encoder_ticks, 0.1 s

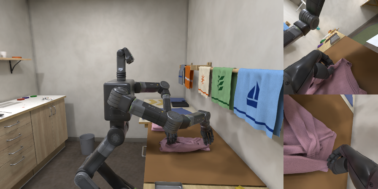R joints 68 10 -74 58 66 -62 -33, 587 -22 838, 13 -31 -94, 29 92 -26, 0, tips 15 43 122, 21 55 125, 4 55 124, -13 51 121, -28 53 109. L joints 90 29 -132 110 71 10 0, 328 -33 847, 1 -41 -91, -3 91 -41, 0, tips 16 -44 122, 22 -58 125, 4 -56 124, -12 -53 122, -28 -55 109. Torso joints 322. Base. Camera 209 -1154 1390, -6 98 -18, 100 6 -1
2822,2166,1203,2706,2801,1339,1668,0,15,43,122,21,55,125,4,55,124,-13,51,121,-28,53,109,3067,2384,543,3299,2854,2167,2045,0,16,-44,122,22,-58,125,4,-56,124,-12,-53,122,-28,-55,109,322,0,0,2048

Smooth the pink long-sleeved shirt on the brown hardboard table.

2820,2154,1199,2690,2797,1340,1665,0,16,51,119,21,48,123,4,53,124,-13,51,121,-28,53,109,3062,2382,530,3289,2841,2189,2051,0,17,-52,119,21,-50,123,4,-54,124,-12,-52,122,-27,-55,109,322,0,0,2048
